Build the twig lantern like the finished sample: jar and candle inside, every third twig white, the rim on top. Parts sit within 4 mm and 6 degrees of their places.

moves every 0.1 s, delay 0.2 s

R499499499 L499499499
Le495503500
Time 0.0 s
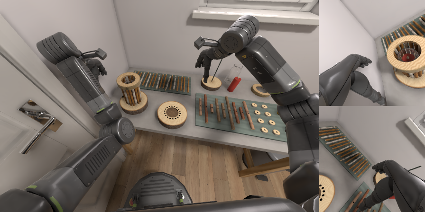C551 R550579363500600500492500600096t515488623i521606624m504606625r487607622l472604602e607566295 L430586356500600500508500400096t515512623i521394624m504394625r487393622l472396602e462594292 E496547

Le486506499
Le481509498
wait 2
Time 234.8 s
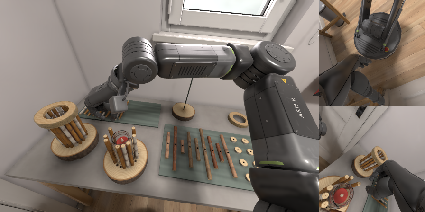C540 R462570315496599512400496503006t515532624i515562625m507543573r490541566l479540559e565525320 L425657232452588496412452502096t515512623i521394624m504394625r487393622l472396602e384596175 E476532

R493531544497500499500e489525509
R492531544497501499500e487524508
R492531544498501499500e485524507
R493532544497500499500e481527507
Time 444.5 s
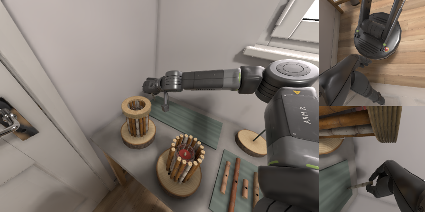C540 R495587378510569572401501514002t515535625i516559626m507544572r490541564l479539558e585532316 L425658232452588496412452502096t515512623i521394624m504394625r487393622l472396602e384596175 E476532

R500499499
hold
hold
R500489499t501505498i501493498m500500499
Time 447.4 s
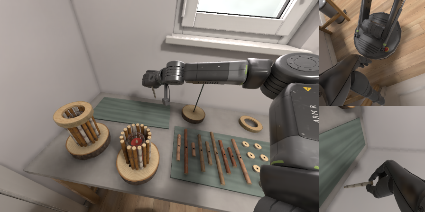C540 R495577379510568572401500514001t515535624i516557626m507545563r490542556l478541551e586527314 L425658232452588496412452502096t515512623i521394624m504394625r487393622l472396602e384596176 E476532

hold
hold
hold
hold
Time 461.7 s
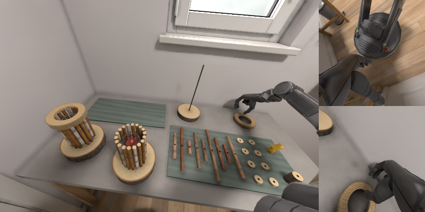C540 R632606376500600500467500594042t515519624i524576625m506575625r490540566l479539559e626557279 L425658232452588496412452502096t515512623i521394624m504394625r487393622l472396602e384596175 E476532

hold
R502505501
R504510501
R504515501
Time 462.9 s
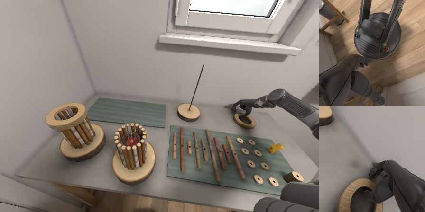C540 R633617377500600500467500594042t515519624i524576625m506575625r490540566l479539559e625556281 L425658232452588496412452502096t515512623i521394624m504394625r487393622l472396602e384596175 E476532

Rt500502500i500498500m500498500
Rt500505500i500495500m500495500
hold
Rt500504500i500496500m500495500
Rt500503500i500496500m500495500
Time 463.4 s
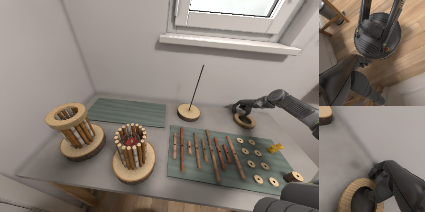C540 R633617377500600500467500594034t515523624i524572625m506571625r490540566l479539559e625556281 L425658232452588496412452502096t515512623i521394624m504394625r487393622l472396602e384596175 E476532

Rt500503500i500496500m500495500
Rt500503500i500496500m500495500
Rt500503500i500496500m500495500
Rt500504500i500496500m500495500
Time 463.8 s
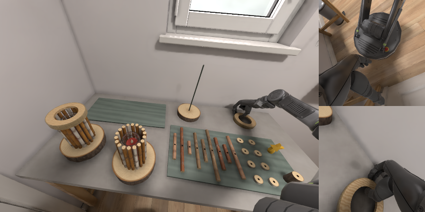C540 R633617377500600500467500594027t515525624i524568625m506566625r490540566l479539559e625556281 L425658232452588496412452502096t515512623i521394624m504394625r487393622l472396602e384596175 E476532

Rt500504500i500495500m500495500
Rt500499500i500495500m500500499
Ri500495500m500501500
Ri500495500
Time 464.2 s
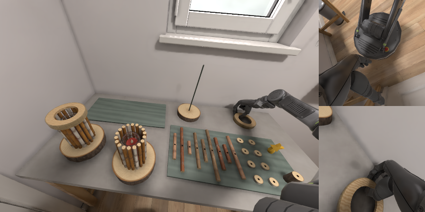C540 R633617377500600500467500594020t515527625i524562625m506562626r490540566l479539559e625556281 L425658232452588496412452502096t515512623i521394624m504394625r487393622l472396602e384596175 E476532

Rt500506499i500499500m500497500
Rt501511498i499499499m500495499r500500498l500500498
Rt501516496i499497498m500493497r500500497
Rt501513497l501500497
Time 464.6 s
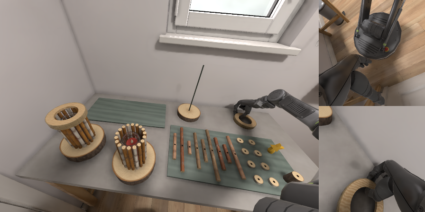C540 R633617377500600500467500594019t515527624i524560626m506562625r490540566l479539559e625556281 L425658232452588496412452502096t515512623i521394624m504394625r487393622l472396602e384596175 E476532

Ri499494498r500500497
Rt500508499i499496499m499495499r500500497l501501498
Rm499496499l501500498
Rr500500497l500500498
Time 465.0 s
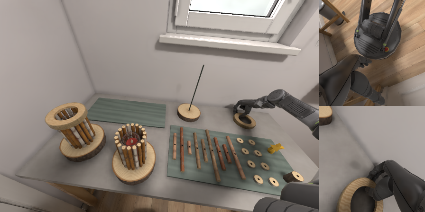C540 R633617377500600500467500594018t515529624i524561625m507561625r490540562l479539556e625556281 L425658232452588496412452502096t515512623i521394624m504394625r487393622l472396602e384596175 E476532

Rt501509498l500500498
R499498500
R499496500r500501498l500501498
R499493500
R499489500
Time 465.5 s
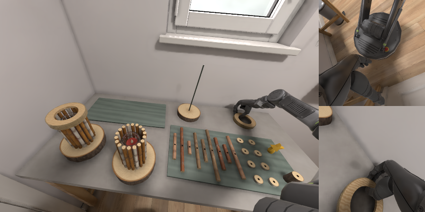C540 R633617377500600500467500594018t515528625i523561625m506562626r490540559l479540554e625556281 L425658232452588496412452502096t515512623i521394624m504394625r487393622l472396602e384596175 E476532

R499485500r500501499l500501499
R498483500
R499484499
R499486499t500508498r500501499
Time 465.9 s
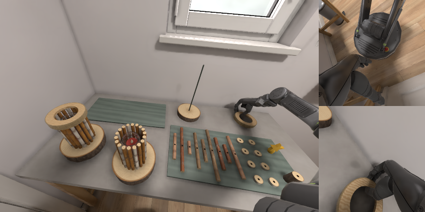C540 R633613377500600500467500594018t515528625i523561625m506562626r490541558l478541552e626556280 L425658232452588496412452502096t515512623i521394624m504394625r487393622l472396602e384596175 E476532

R500490500
R499495500
hold
hold
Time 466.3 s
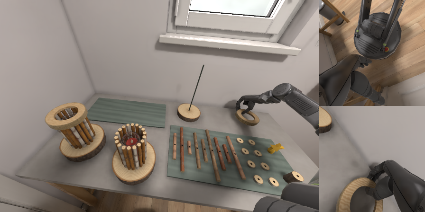C540 R633609377500600500467500594018t515528625i523561625m506562626r490542557l478541552e626556280 L425658232452588496412452502096t515512623i521394624m504394625r487393622l472396602e384596175 E476532

R495485498500497500500
R490471495500495500500
R485458493500493500500
R483455493500493500500
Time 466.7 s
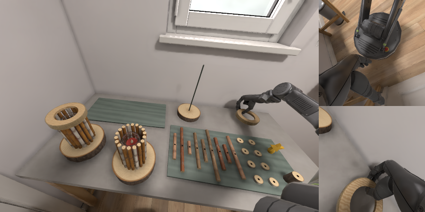C540 R632607376500600500466500594018t515528625i523561625m506562626r490542557l478541552e626556280 L425658232452588496412452502096t515512623i521394624m504394625r487393622l472396602e384596175 E476532

R482452493500492500500t500509497m500495498
R483452493499492500500t500510497i500495499
R483452493499493500500t500512497m500494498r499501499l500500499
R482453493499493500500i499494498
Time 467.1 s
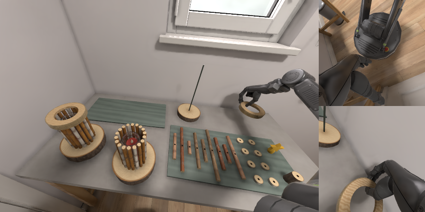C540 R626588373500600500456499590018t515528624i523561625m506562625r490542557l478541552e626555279 L425658232452588496412452502096t515512623i521394624m504394625r487393622l472396602e384596175 E476532

R479455491500493499500
R473458489500492499500m500494497
R465467484500493500500
R456476481499493500500
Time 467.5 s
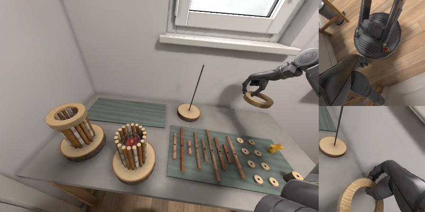C540 R619571371500600500448500585017t515529624i524560625m506562626r490543556l478542551e625552282 L425658232452588496412452502096t515512623i521394624m504394625r487393622l472396602e384596175 E476532

R450486478499493500500
R447494477500492500500
R446499476500492501500
R445499476499493501500
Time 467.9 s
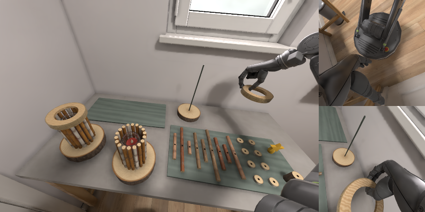C540 R601561363501600500439501579017t514528624i523560625m507561625r490543556l478541551e626553280 L425658232452588496412452502096t515512623i521394624m504394625r487393622l472396602e384596175 E476532

R446499476499493500500
R445499476500493500500
R445499476500492501500
R445499476499492501500
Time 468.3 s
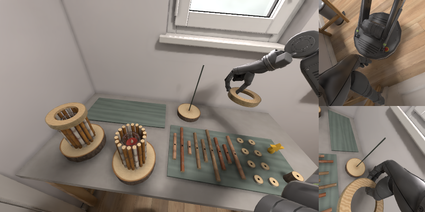C540 R580561353501600500431501572017t514528625i523560625m507561625r490543556l478541551e626554279 L425658232452588496412452502096t515512623i521394624m504394625r487393622l472396602e384596175 E476532

R446499477499493500500
R446499476500493500500
R446499476500493500500
R447499476500493501500e490484515 Le500500499
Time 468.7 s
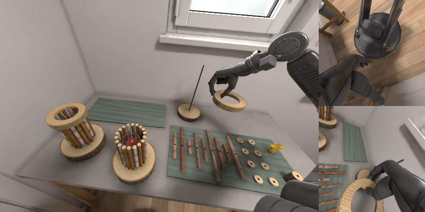C540 R558561343501600500424501565017t514528625i523560625m507561625r490543556l478541551e624551283 L425658232452588496412452502096t515512623i521394624m504394625r487393622l472396602e384596175 E476532

R446499477500492501500
R447499477500492500500
R447500476499493500500
R447499476499493500500
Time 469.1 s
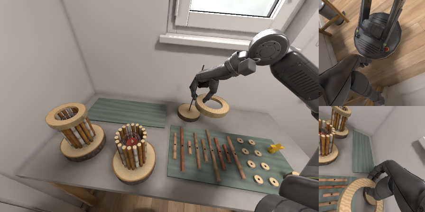C540 R537561334501600501418500557017t514528625i523560625m507561625r490543556l478541551e619544291 L425658232452588496412452502096t515512623i521394624m504394625r487393622l472396602e384596175 E476532

R446499476500493501500e473474524
R446499476500493501500t502512497i499495499e469473524
R447499476500493500500e466471523
R447500476500492500500
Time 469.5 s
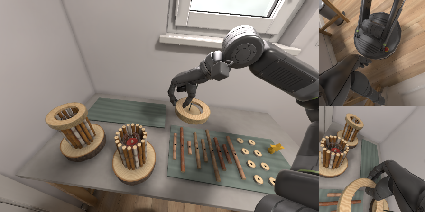C540 R516561324501600500413501548017t514528625i523560625m507561625r490543556l478541551e609534300 L425658232452588496412452502096t515512623i521394624m504394625r487393622l472396602e384597175 E476532

R447500477500492500500
R449502477500493501500
R455503480500495501500e460481515
R463504483
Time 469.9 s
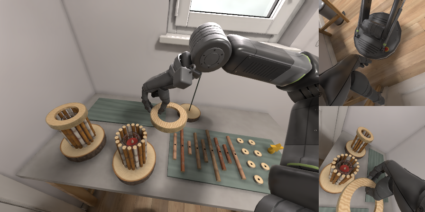C540 R494562315502600500408502539017t515528625i523560626m507561625r490543556l478541551e592524310 L425658232452588496412452502096t515512623i521394624m504394625r487393622l472396602e384597175 E476532

R467504485
R470505486
R472506487
R476506488
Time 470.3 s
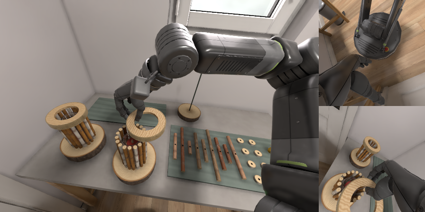C540 R479563308501600500407501536017t515528625i523560626m507561625r490543556l478541551e578518314 L425658232452588496412452502096t515512623i521394624m504394625r487393622l472396602e385596175 E476532

R486504493
R495501497
hold
hold
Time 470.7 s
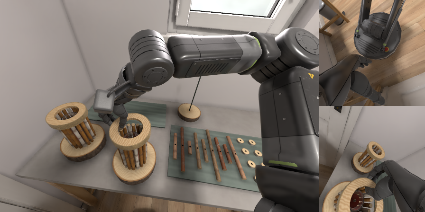C540 R471565304501600500407501536017t515528625i523561626m507561625r490543556l478541551e571516315 L425658232452588496412452502096t515512623i521394624m504394625r487393622l472396602e385596175 E476532

hold
hold
R503499500
hold
hold
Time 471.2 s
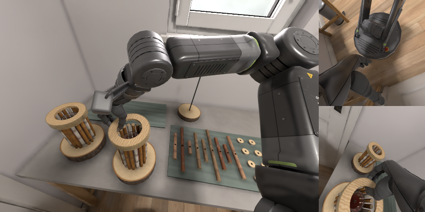C540 R471566304501600500407501536017t515528625i523561626m507561625r490543556l478541551e570516315 L425658232452588496412452502096t515512623i521394624m504394625r487393622l472396602e385596175 E476532

R501499500t500512497
hold
hold
R501500500
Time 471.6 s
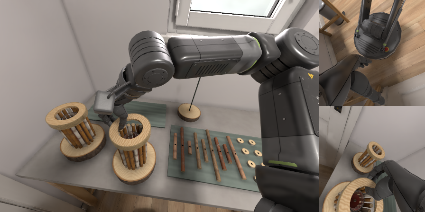C540 R472566304501600500407501536017t515528625i523560626m507561625r490543556l478541551e571516315 L425658232452588496412452502096t515512623i521394624m504394625r487393622l472396602e385596175 E476532

R501501501499500502500
R501503502e505503501
R501504501499500502500e503502500
R501505500e501501500
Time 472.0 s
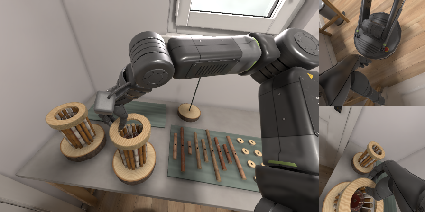C540 R472566304500600500407500536017t515529625i523560626m507561625r490543556l478541551e571517315 L425658232452588496412452502096t515512623i521394624m504394625r487393622l472396602e385596175 E476532

R500505499
R500504500
R501505500
R501505500
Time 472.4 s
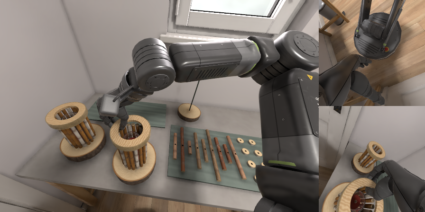C540 R471568304498600499407499536017t515529625i523560626m507561625r490543556l478541551e572518315 L425658232452588496412452502096t515512623i521394624m504394625r487393622l472396602e385596175 E476532

R501505500
R501504500
R501505499
R501505499
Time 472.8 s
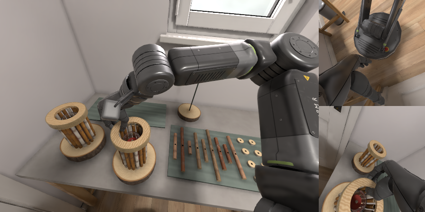C540 R471570304498600499407499536017t515529625i523560626m507561625r490543556l478541551e572518316 L425658232452588496412452502096t515512623i521394624m504394625r487393622l472396602e385596175 E476532

R501505500i500495498m499495499
R501503500
hold
R501500499
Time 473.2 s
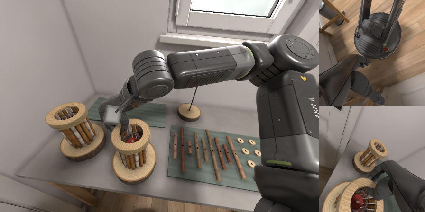C540 R471573304498600499407499536017t515529624i524560626m506561625r490543556l478541551e572519316 L425658232452588496412452502096t515512623i521394624m504394625r487393622l472396602e385596175 E476532

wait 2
Rt501511497m500495498
R500499499t501512497
hold
R500500499t501510497m500496498
Rt500508498i499497499
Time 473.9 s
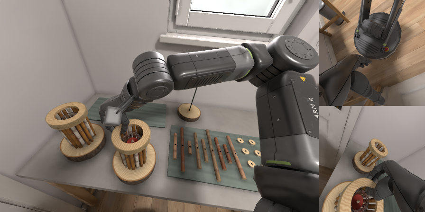C540 R471573304498600499407499536017t515529624i524560625m506561626r490543556l478541551e571519316 L425658232452588496412452502096t515512623i521394624m504394625r487393622l472396602e385596175 E476532

Rm500496499
hold
hold
Rt500504499i500498499m500498499
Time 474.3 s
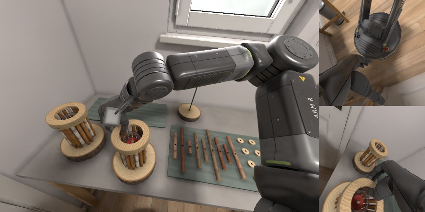C540 R471573304498600499407499536018t515528624i524561625m506562626r490543556l478541551e571519317 L425658232452588496412452502096t515512623i521394624m504394625r487393622l472396602e385596175 E476532

Rt501500500i501500500m500500499
Rt500499500i500501500m500501500
Rt500499500i500502500m500502500
Rt500498500i499503500m500503500
